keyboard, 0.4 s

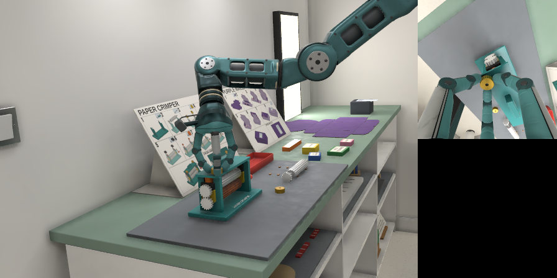R -1 280 1054, 0 100 0, -5 0 100, 26, tips 0 -22 152, 18 10 152, -18 10 151. Base. Camera 1277, -1 19 98, 100 7 0

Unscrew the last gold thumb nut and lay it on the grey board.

> s1 e47 x1
